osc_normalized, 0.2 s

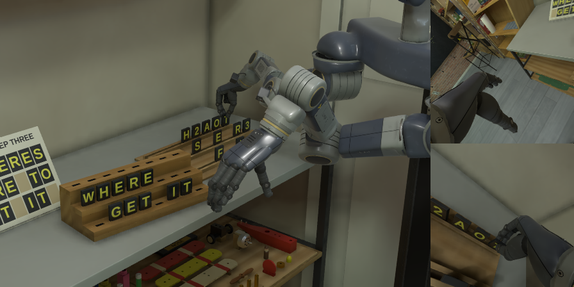R 60 -881 62, 4 -7 -100, 44 -89 7, 3, tips 15 36 124, 23 55 125, 6 54 125, -10 40 64, -21 39 57. L 505 114 261, 0 0 -100, -100 0 0, 96, tips 15 12 123, 21 -106 124, 4 -106 125, -13 -107 122, -28 -104 102. Base. Camera 1078 1219 843, -40 -85 -36, -91 42 2

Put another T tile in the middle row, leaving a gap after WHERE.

[0.004, -0.001, 0.022, 0.000, 0.000, 0.000, 1.00, 0.000, -0.007, 0.002, 0.000, 0.000, 0.000, 0.000, 0.000, 0.000, 0.000, -0.001, -0.015, 0.003, 0.007, -0.015, 0.000, 0.000, 0.000, 0.000, 0.000, 0.000, -1.00, 0.000, 0.000, 0.000, 0.000, 0.000, 0.000, 0.000, 0.000, 0.000, 0.000, 0.000, 0.000, 0.000, 0.000, 0.000, 0.000, 0.000, 0.000]
